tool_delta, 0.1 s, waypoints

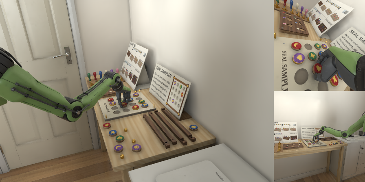R -114 530 1086, 0 100 0, 47 0 88, 33, tips 15 22 124, 24 69 125, 6 70 125, -10 42 56. Base. Camera 561, -3 39 92, 100 7 0

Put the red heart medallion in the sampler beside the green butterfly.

R500500500500500500485t502514497i499494499m500494498r500500501 B500500500
